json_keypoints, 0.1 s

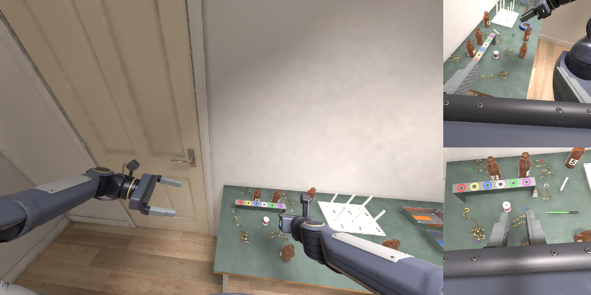R 356 -287 1058, 67 -18 -72, -20 -98 5, 24. L 379 130 1188, 0 -92 -40, -100 -3 7, 110. Base. Camera 58 -6 1608, 82 -5 -57, -6 -100 0
{"right": {"points": [275.9, -266.1, 1144.7, 360.4, -265.8, 1056.6, 351.6, -308.7, 1059.0]}, "left": {"points": [378.7, 240.0, 1235.7, 314.0, 127.9, 1192.3, 443.6, 132.2, 1182.9]}, "base": [0.0, 0.0, 0.000]}

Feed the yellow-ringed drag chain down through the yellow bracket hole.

{"right": {"points": [307.9, -228.8, 1114.5, 388.8, -236.2, 1023.5, 375.7, -278.0, 1025.8]}, "left": {"points": [379.3, 240.2, 1235.7, 314.6, 128.2, 1192.3, 444.2, 132.4, 1182.9]}, "base": [-0.1, 0.0, 0.000]}
